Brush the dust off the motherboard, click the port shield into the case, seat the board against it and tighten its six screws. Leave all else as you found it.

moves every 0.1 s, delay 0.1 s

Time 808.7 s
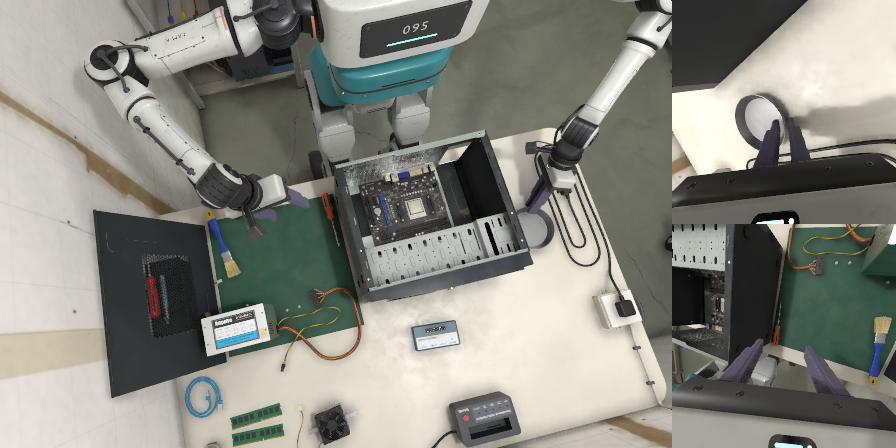C577 R472722314533594509410535475076e399658363 L638771328496590456508544589015e665664412

hold
L500500500
L500500500500500500497
hold
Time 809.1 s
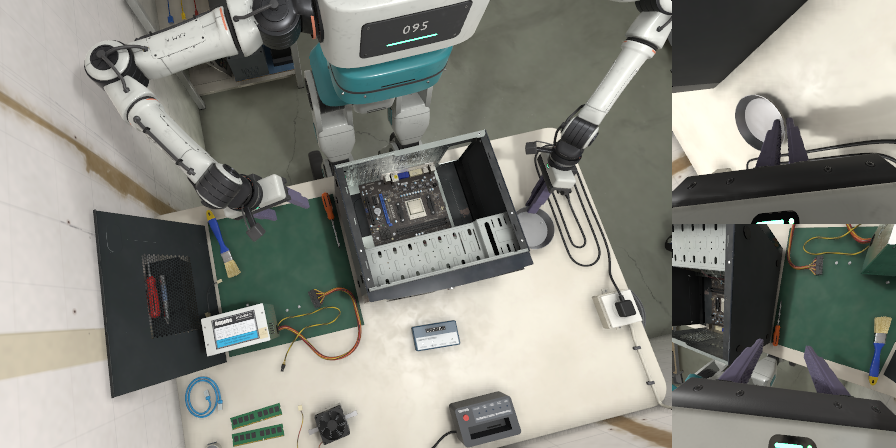C577 R472722314533594509410535475076e399658363 L638771328496590456508544589006e665664412

L500500500500500500497
hold
hold
hold
L500481500
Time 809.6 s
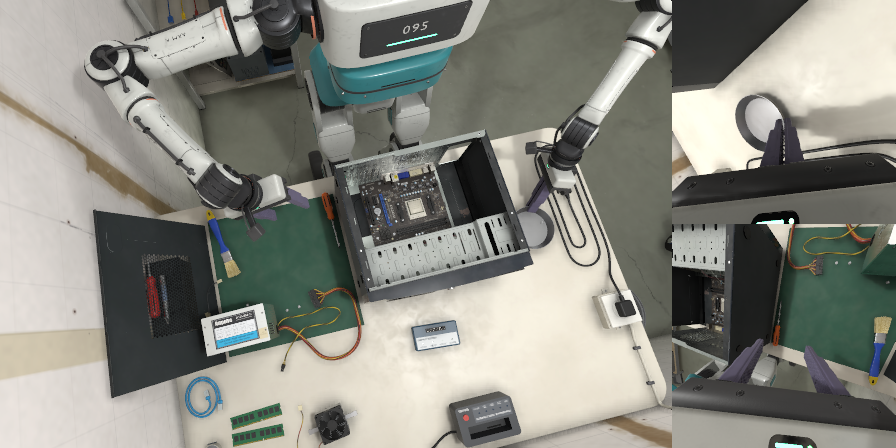C577 R472722314533594509410535475076e399658363 L638771328496590456508544589003e665664412

L500461500
L500451499
L500452499
L500454499
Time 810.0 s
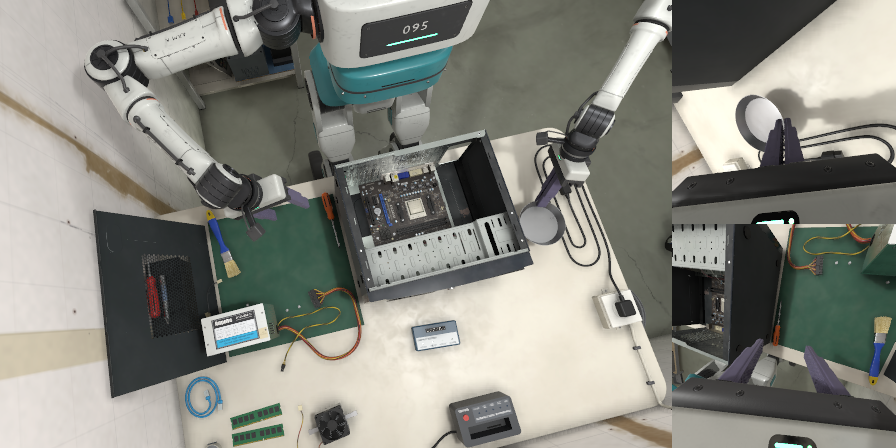C577 R472722314533594509410535475076e399658363 L639752328496590456508544589003e666659421

L500454499
L500454500
L500454500
L500454499
